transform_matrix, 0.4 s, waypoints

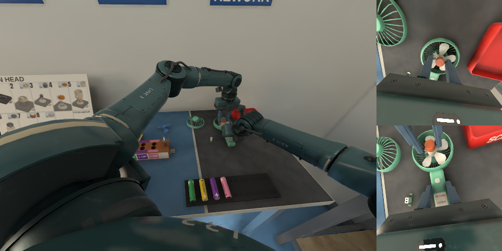R 553 214 21, 40 42 -82, 73 -69 0, 33. L 617 284 46, -1 1 -100, 78 -63 -1, 31. Base. Head 42 39. Camera 91 57 441, 57 52 -63, 67 -74 0
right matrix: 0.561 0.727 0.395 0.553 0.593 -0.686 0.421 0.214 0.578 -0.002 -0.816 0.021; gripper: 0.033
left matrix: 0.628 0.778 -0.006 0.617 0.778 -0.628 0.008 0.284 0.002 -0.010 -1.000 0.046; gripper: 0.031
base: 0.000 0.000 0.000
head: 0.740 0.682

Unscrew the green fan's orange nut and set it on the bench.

right matrix: 0.568 0.725 0.389 0.553 0.597 -0.688 0.412 0.214 0.567 -0.002 -0.824 0.015; gripper: 0.001
left matrix: 1.000 -0.015 -0.004 0.617 -0.015 -1.000 0.008 0.284 -0.004 -0.008 -1.000 0.046
